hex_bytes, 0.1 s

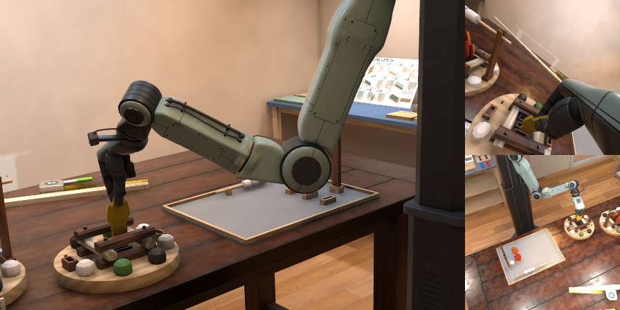R -274 423 1338, -3 100 6, -52 -7 85, 0, tips 19 46 148, 22 67 150, 8 54 76, -14 48 72. Base. Camera 1504, -1 25 97, 100 5 0

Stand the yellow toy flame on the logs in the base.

7FF7F8872800800800FFF800800800800800800800800800800800800800800800
